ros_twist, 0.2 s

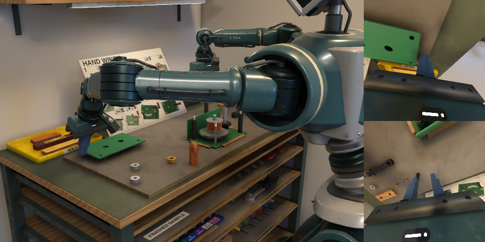R 565 -217 126, -1 -1 -100, 22 98 -1, 32. L 604 325 50, 37 1 -93, 1 100 2, 0. Base. Camera -303 941 490, 61 -72 -32, -76 -65 0

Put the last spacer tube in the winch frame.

right_twist: {linear: {x: 0.075, y: -0.145, z: -0.047}, angular: {x: 0.03, y: 0.01, z: -0.14}}
right_gripper: {position: 0.032}
left_twist: {linear: {x: 0.000, y: 0.000, z: 0.000}, angular: {x: 0.00, y: 0.00, z: 0.00}}
left_gripper: {position: 0.000}
cmd_vel: {linear: {x: 0.000, y: 0.000}, angular: {z: 0.00}}
